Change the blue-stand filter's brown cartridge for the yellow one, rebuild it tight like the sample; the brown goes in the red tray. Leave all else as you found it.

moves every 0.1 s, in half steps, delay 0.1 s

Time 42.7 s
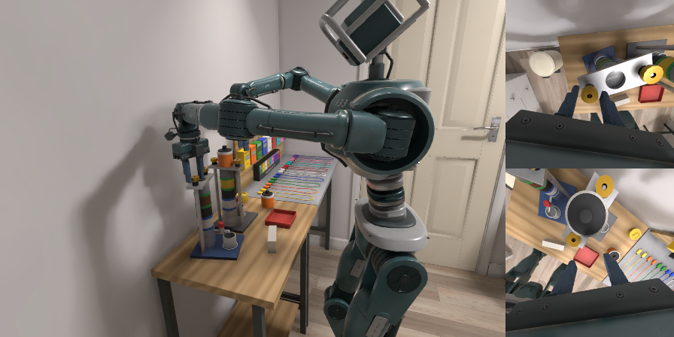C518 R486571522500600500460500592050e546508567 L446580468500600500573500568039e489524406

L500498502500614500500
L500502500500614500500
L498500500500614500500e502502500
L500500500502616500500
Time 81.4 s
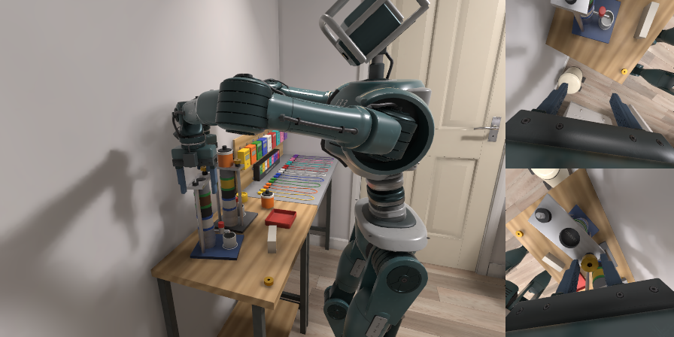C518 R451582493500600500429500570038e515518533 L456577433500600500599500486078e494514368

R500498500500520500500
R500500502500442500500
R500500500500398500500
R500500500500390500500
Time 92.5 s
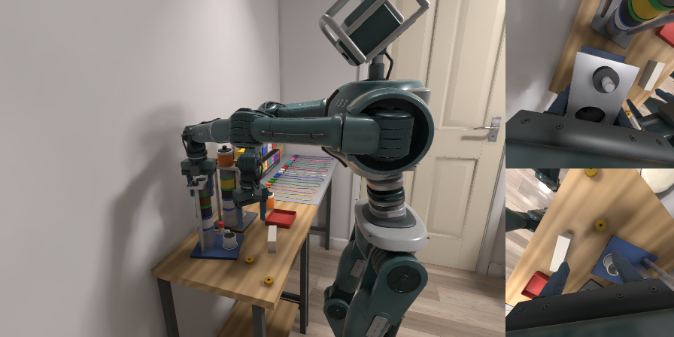C518 R493622469500600500412500453078e514540534 L448599481500600500599500486058e494534422

R515430558500536500500
R513430559500538500500
R512432557500538498500
R512432557500538498500
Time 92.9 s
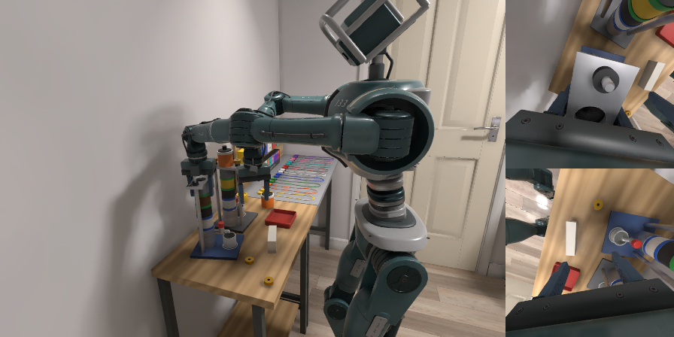C518 R496607482499600500402499479078e521531548 L448599481500600500599500486058e494534422

R514432556500536500500e545458549
R514436552500534500500
R511444547500530500500
R506460535500522498500
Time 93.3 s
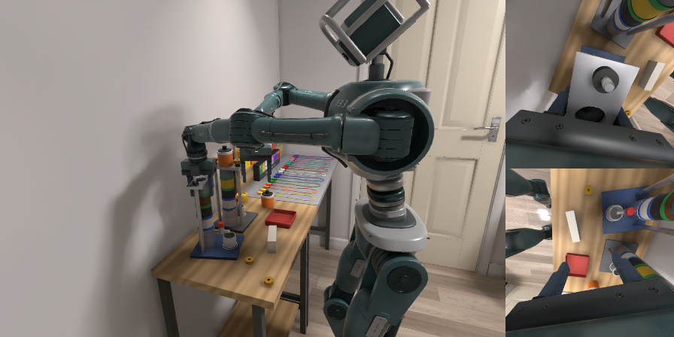C518 R498593493499600500400499505078e530523559 L448599481500600500599500486058e494534422

R506476521502512498500
R502490510502506500500
hold
R500500500
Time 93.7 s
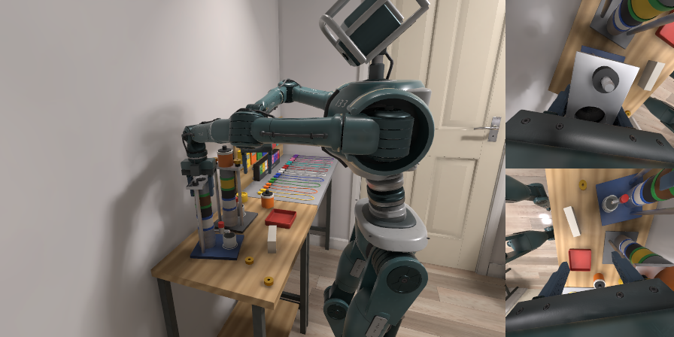C518 R499588497500600500401500514078e535520563 L448599481500600500599500486058e494534422

hold
L500498500
L500492500
L498480500
L498460500
L500442500
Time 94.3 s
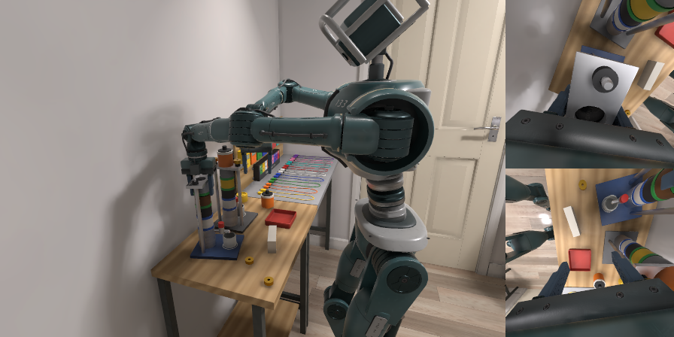C518 R499588497500600500401500513078e535520562 L448598481500600500599500486058e493533422

L500424500
L500416500e504456499
L500424500e506458501
L499442494e506464497
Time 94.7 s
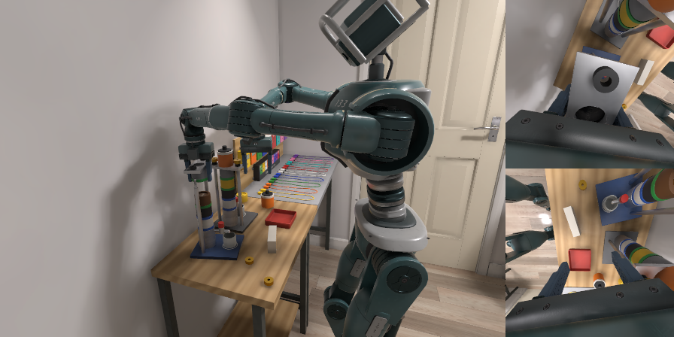C518 R499588497500600500401500513078e535520562 L448583481500600500599500486058e494525421

L500456478e495472474
R498500498 L498466456e488472445
R492500491 L499474429
R483502483 L500482409
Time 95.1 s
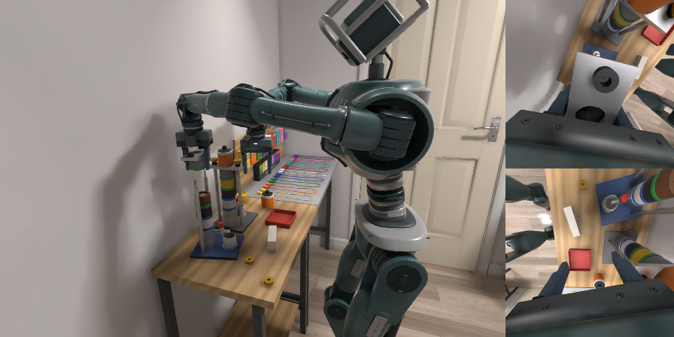C518 R499588497500600500401500513078e535520562 L448573476500600500599500486058e493519416

R464502472 L499488394
R445504463 L498492389e496482389
R425504459 L497494385e505484391
R416506460 L500496388e510490401
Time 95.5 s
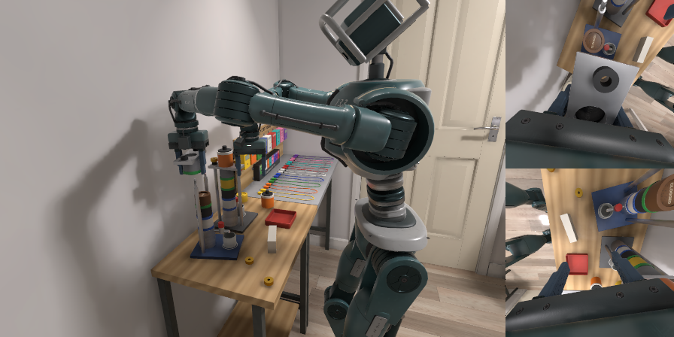C518 R492589492500600500401500514078e528520556 L447571455500600500599500486058e490514393

R408504466 L499498392e515496406
R405504471 L500498400e519498415
R402502475 L499498415e520502429
R405502479 L498498433e517502448
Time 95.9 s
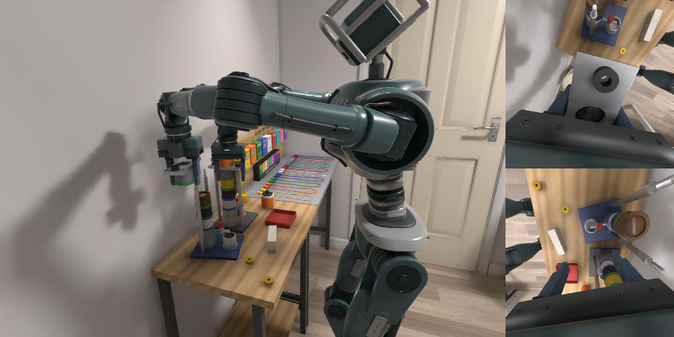C518 R473590484500600500401500514078e518522543 L447571432500600500599500486058e493513372

R412502484 L498498456e512500467
R423502488 L501498473
R446502494 L502498487
R469500498
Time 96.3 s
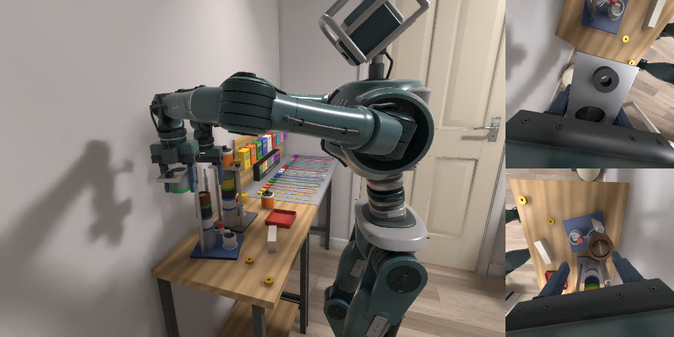C518 R454591480500600500401500514078e512526528 L447571421500600500599500486058e496514364

R486500499
R494500499
hold
R498500500
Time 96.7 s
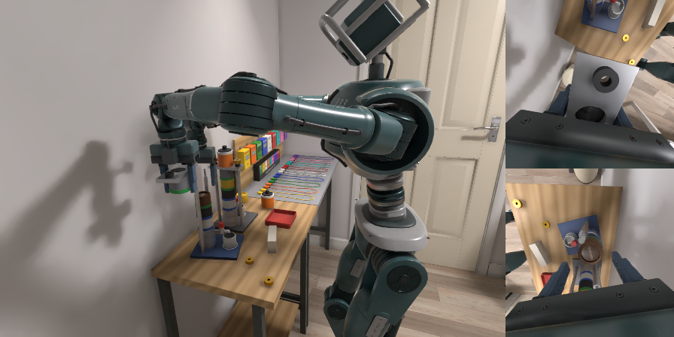C518 R450591479500600500401500514078e510527523 L447571421500600500599500486058e496514364

hold
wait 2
R500510500
R500524502
R500544502
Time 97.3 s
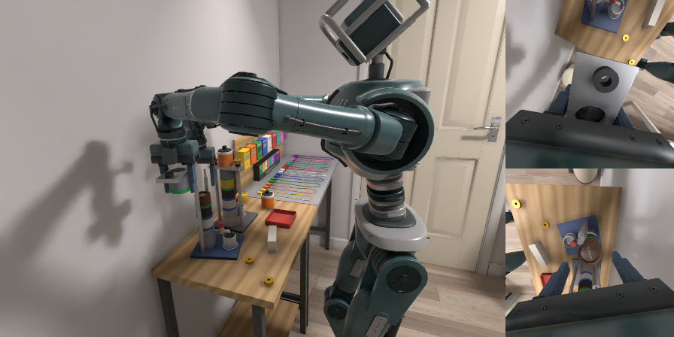C518 R449591479500600500401500513078e510528523 L447571421500600500599500486058e496514364

R500554502
R500548500
R500532500
R500516500
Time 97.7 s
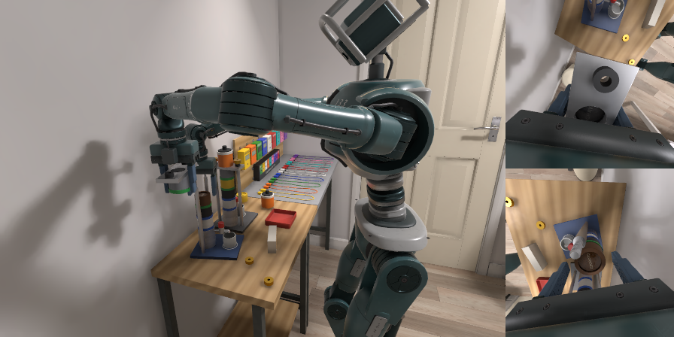C518 R449601479500600500401500514078e510533523 L447571421500600500599500486058e496514364

hold
hold
R500500500500500500462
hold
hold
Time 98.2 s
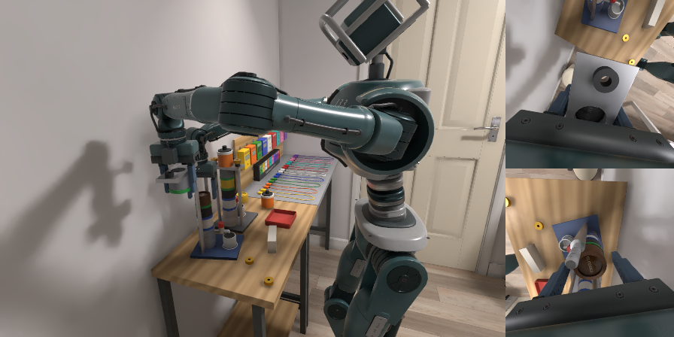C518 R449603479500600500401500513077e510534522 L447571421500600500599500486058e496514364

hold
hold
hold
hold
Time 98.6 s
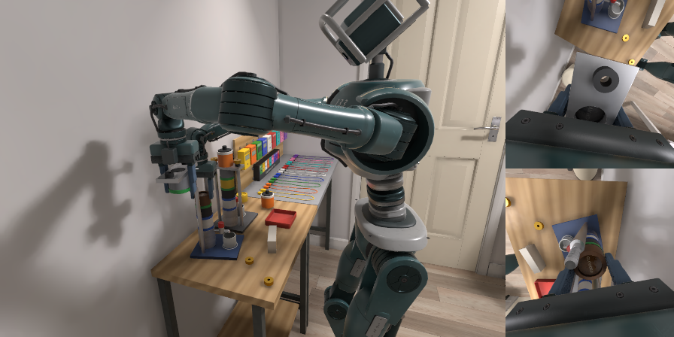C518 R449603479500600500401500513055e510534522 L447571421500600500599500486058e496514364

hold
R502488500
R504476499
R518470499
R538474495
R567480490
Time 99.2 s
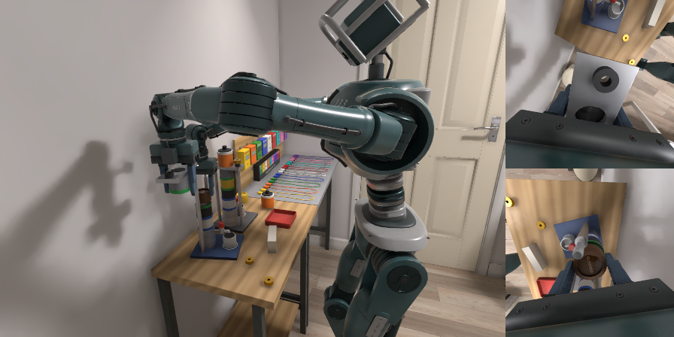C518 R451600479500600500401500513055e510532524 L447571421501600500599499486058e496514364

R589488488
R602498490
R605504495e523482551
R603518510e525488550
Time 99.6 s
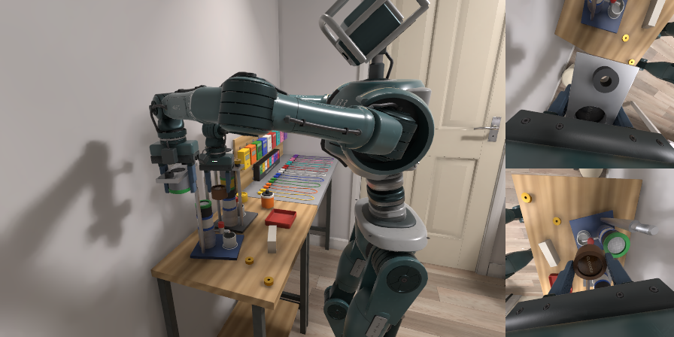C518 R468597477499600500401499513055e514527535 L447571421501600500599499486058e496514364

R600530524e531498557
R596540535e533508557
R589544543
R584550550 L500498500
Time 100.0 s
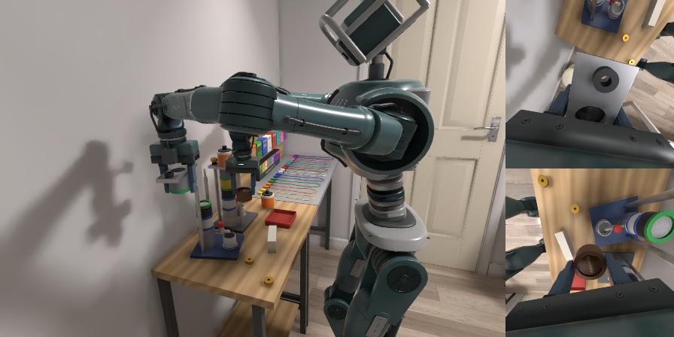C518 R489602482499600500401499513055e520526547 L447571421500600500599500486058e496514364

R577550555
R572552562
R565554565
R557558569
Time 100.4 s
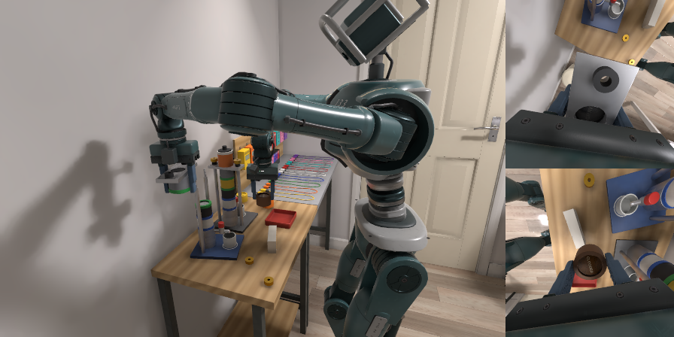C518 R505613493499600500401500514055e530531559 L447571421500600500599499486058e496514364

R552560572e560522548
R545562577e563518545
R539560578e569526542
R532556575e572534538
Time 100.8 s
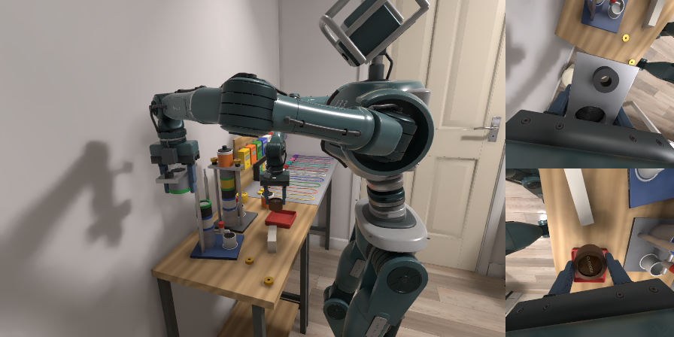C518 R516626509500600500401500513055e543536570 L447571421501600500599499486058e496514364

R527550568
R515536550
R508522531e528512511
R503510514
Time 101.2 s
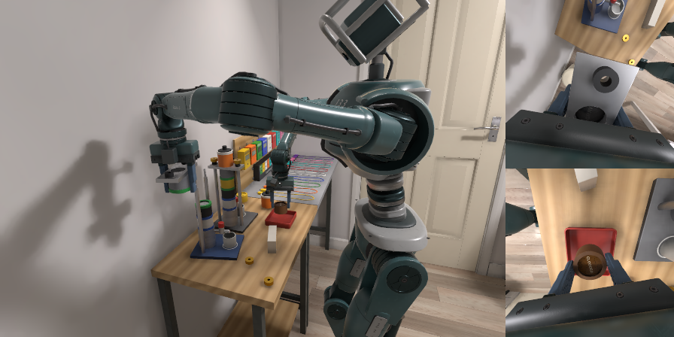C518 R522637523500600500401500514055e556541577 L447571421500600500599500486058e496514364

hold
hold
hold
R500510498
R500522500
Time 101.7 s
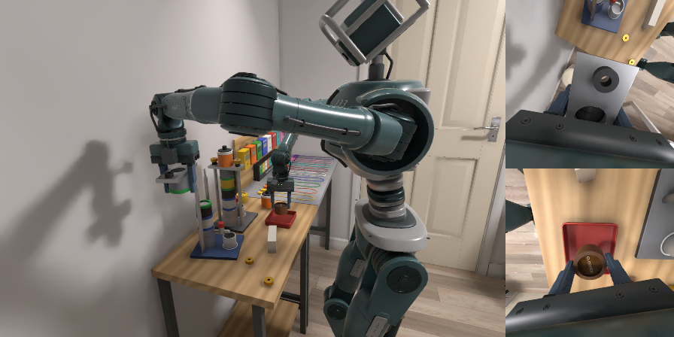C518 R522638524500600500401500514055e557542577 L447571421500600500599499486058e496514364

R500530500
R502532500
R500526500
R502518500500500500523
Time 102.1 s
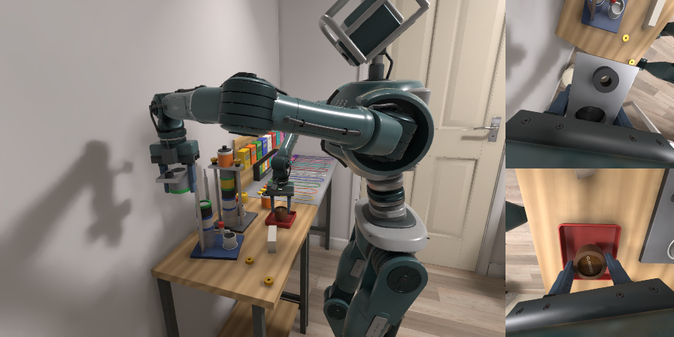C518 R522644524500600500401500514055e555545576 L447571421500600500599500486058e496514364

R500508500
hold
hold
hold
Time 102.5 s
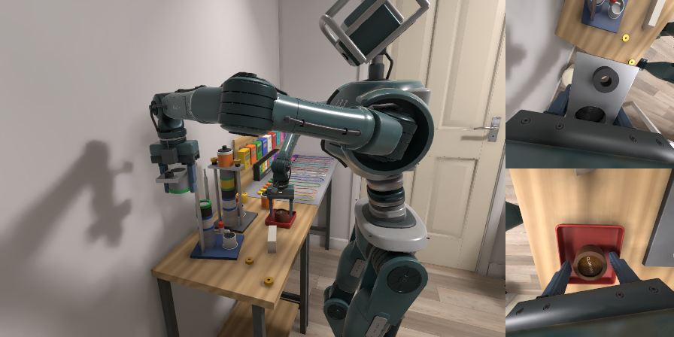C518 R522646524500600500401500514075e554546575 L447571421500600500599500486058e496514364

hold
R500498500
R500486500
R498470502
R494450509
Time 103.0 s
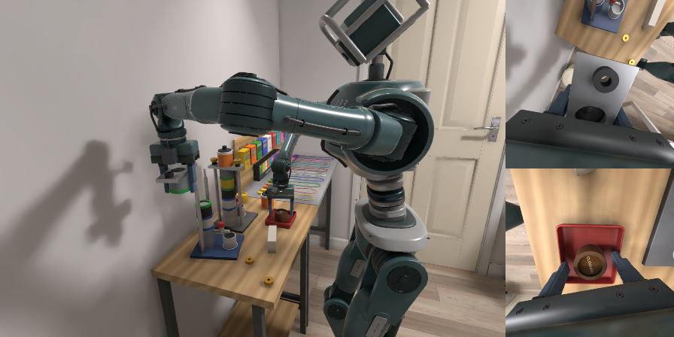C518 R522645524500600500401500514078e555546576 L447571421500600500599500486058e496514364

R485434519
R465434543
R449446566e525462512
R436462583
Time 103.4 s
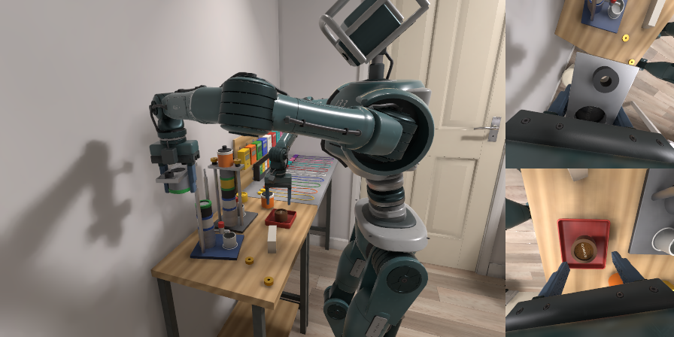C518 R518633529499600500401499514078e560540579 L447571421500600500599500486058e496514364

R433474587
R433484587
R431490588
R429494588
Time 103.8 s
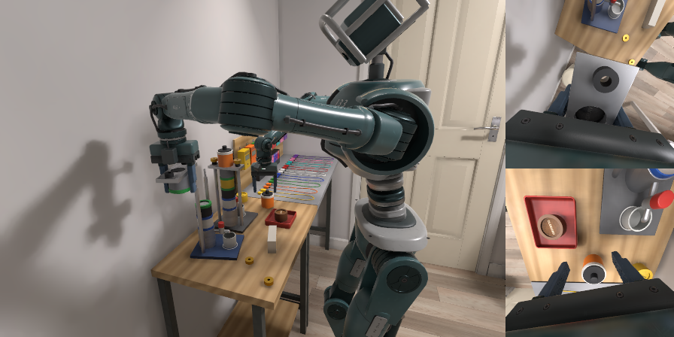C518 R504627547500600500401500514078e562536579 L447571421500600500599500486058e496514364

R431496590
R431500590
R433508587
R439520578
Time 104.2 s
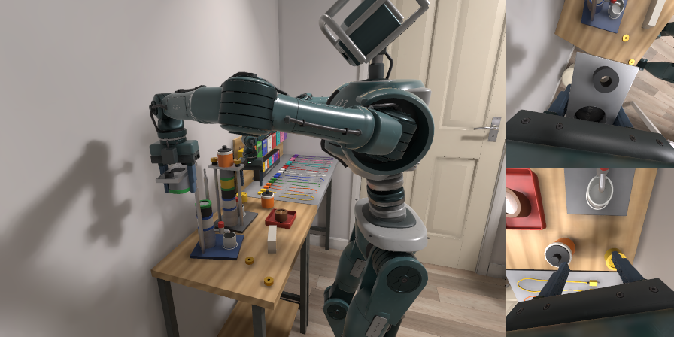C518 R489626566500600500401500514078e556537577 L447571421500600500599500486058e496514364

R449532566
R469534542
R487528519
R497518507
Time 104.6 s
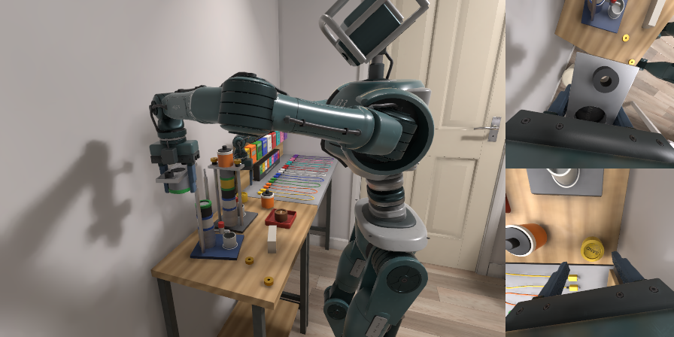C518 R478632579500600500401500514078e545543571 L447571421500600500599500486058e496514364

R498510502
hold
hold
hold
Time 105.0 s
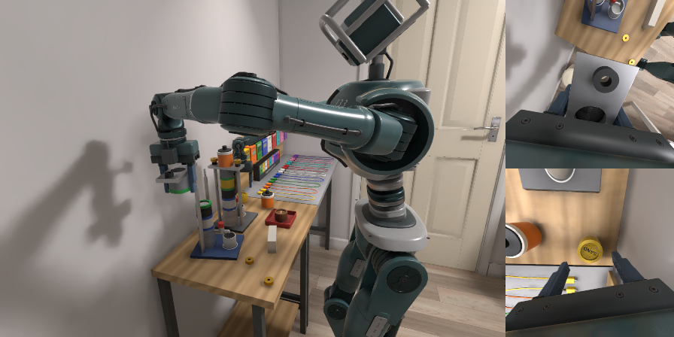C518 R478635580500600500401500514078e544545570 L447571421500600500599500486058e496514364

hold
hold
R500510498
R499524496
R499542494
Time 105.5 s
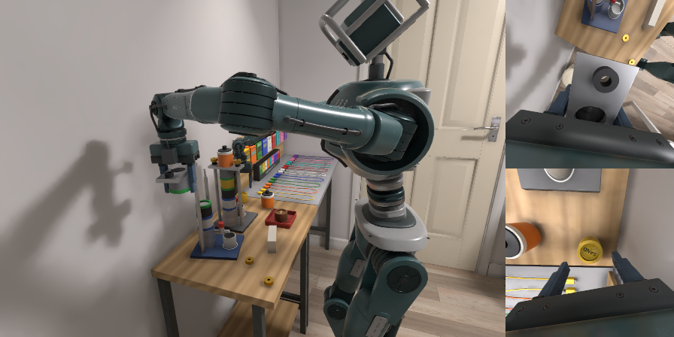C518 R478636579499600500401499514078e544545570 L447571421500600500599500486058e496514364

R499554496
R498548498
R500534500
hold
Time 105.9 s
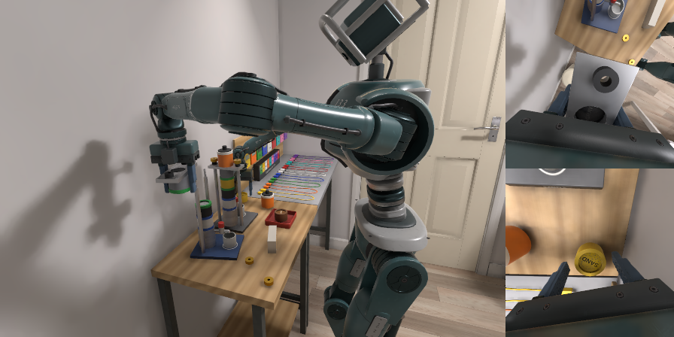C518 R477646579500600500401500514078e541551567 L447571421500600500599500486058e496514364

R502504500
hold
R500500500500500500462
hold
hold
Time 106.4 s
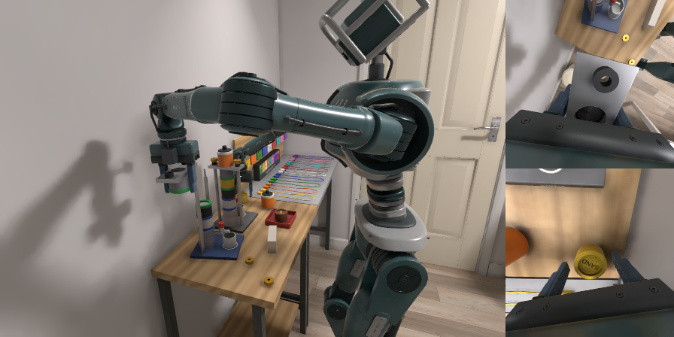C518 R478647579500600500401500514077e541552566 L447571421500600500599500486058e496514364

hold
hold
hold
hold
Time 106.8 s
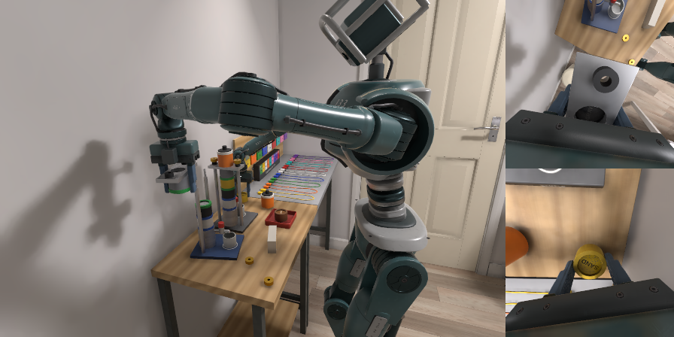C518 R478647579500600500401500514055e541552566 L447571421500600500599500486058e496514364

hold
R500486500
R503472495e504472511
R513450479500498500500e519454525
R525434459500496500500
R536428441500492500500
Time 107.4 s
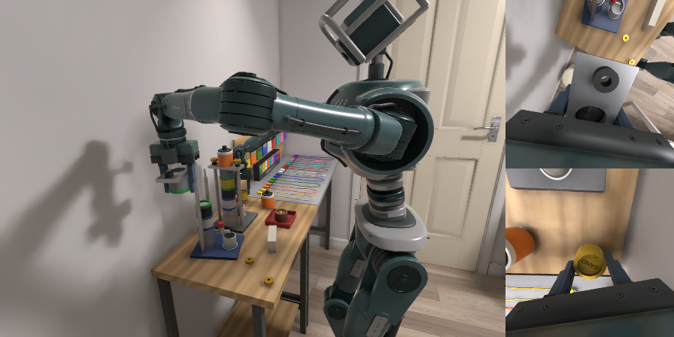C518 R478641577500600500401500513055e543547569 L447571421501600500599499486058e496514364

R542428429500488498500 L500498500500500502500
R545430423498486498500 L500498500
R546434420498484498500
R546436418500482498500
